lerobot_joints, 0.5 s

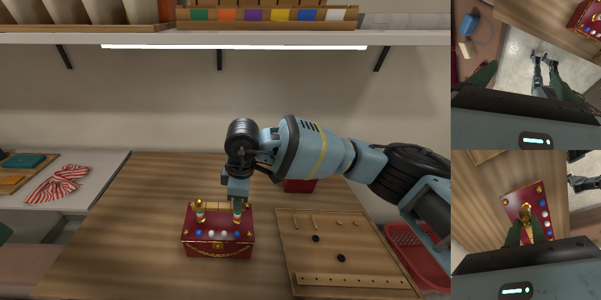R joints 98 26 -81 102 -97 96 1, 452 -81 997, 0 0 -100, -96 27 0, 22. L joints 132 69 -75 130 -56 112 -111, 289 302 1205, 0 0 -100, 0 -100 0, 110. Torso joints 475. Base. Head -7 37. Camera 152 -10 1409, 79 -10 -60, -12 -99 0
{"right_j1.pos": 98.5, "right_j2.pos": 25.9, "right_j3.pos": -81.0, "right_j4.pos": 102.3, "right_j5.pos": -96.6, "right_j6.pos": 96.3, "right_j7.pos": 0.8, "right_grip.pos": 20, "left_j1.pos": 132.4, "left_j2.pos": 69.2, "left_j3.pos": -75.3, "left_j4.pos": 130.2, "left_j5.pos": -56.5, "left_j6.pos": 111.8, "left_j7.pos": -111.1, "left_grip.pos": 100, "t1.pos": 474.9, "forward.pos": 0.0, "left.pos": 0.0, "turn_left.pos": 0.0, "pan.pos": -6.9, "tilt.pos": 37.2}

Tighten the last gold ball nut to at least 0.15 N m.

{"right_j1.pos": 96.2, "right_j2.pos": 25.5, "right_j3.pos": -78.4, "right_j4.pos": 102.3, "right_j5.pos": -98.1, "right_j6.pos": 98.5, "right_j7.pos": 61.1, "right_grip.pos": 0, "left_j1.pos": 132.4, "left_j2.pos": 69.1, "left_j3.pos": -75.3, "left_j4.pos": 130.2, "left_j5.pos": -56.4, "left_j6.pos": 111.8, "left_j7.pos": -111.1, "left_grip.pos": 100, "t1.pos": 474.8, "forward.pos": 0.0, "left.pos": -0.1, "turn_left.pos": 0.0, "pan.pos": -7.0, "tilt.pos": 37.2}
